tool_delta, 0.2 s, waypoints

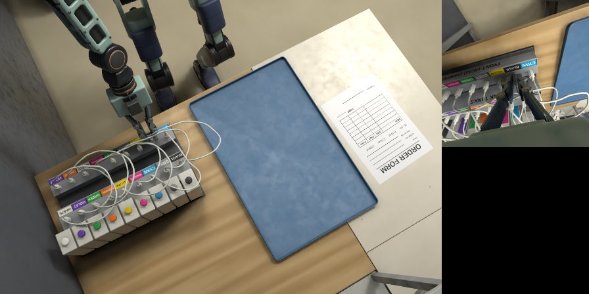R -200 1078 329, 21 88 -42, 89 0 45, 12. Base. Camera 1160, 0 96 26, 100 0 0

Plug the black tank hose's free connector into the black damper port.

R505500508500500500489 B500500500
